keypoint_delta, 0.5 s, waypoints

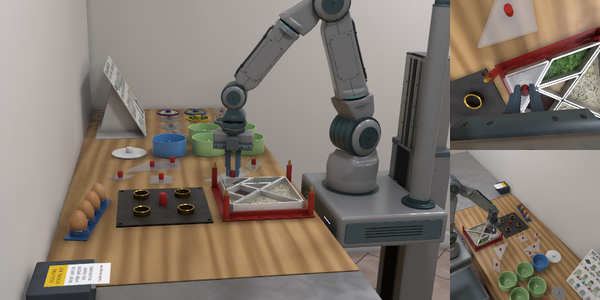R 33 538 1526, 0 100 0, 99 0 -11, 14. Base. Camera 609, 1 30 96, 100 -2 0

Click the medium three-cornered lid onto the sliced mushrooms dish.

R500511500514500498485500501
